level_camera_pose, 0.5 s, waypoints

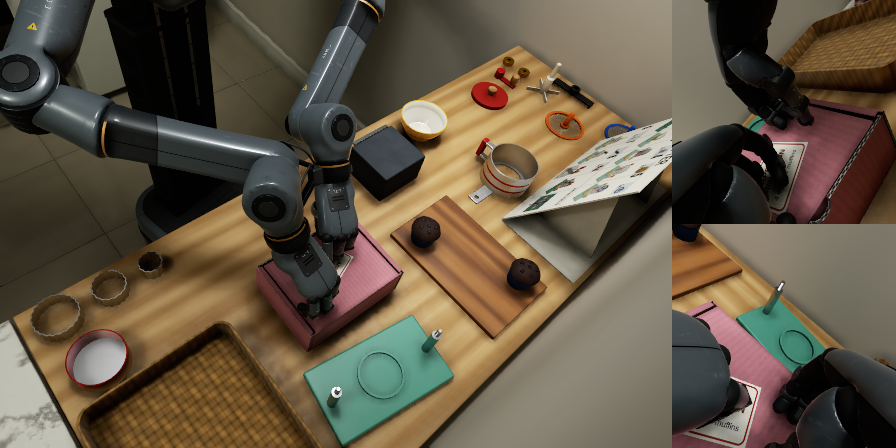R 49 724 366, -10 98 17, 71 19 -68, 28, tips 17 26 124, 26 70 125, 6 70 124, -14 68 121. L 79 747 454, 1 100 -4, -29 4 96, 13, tips 18 -26 107, 26 -66 108, 6 -44 75, -13 -40 67. Base. Camera 819, 11 82 56, 99 -13 0
R512681341490598517571519432028t500500500i500500500m500500500r500500500 L520687364501600496471504596013t500500500i500500500m500500500r500500500 B500500500

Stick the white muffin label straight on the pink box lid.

R513683341489598518571521432032t500499500i500502501m500505503r500501500 L521689361501600496471504596013t499500502i500498501
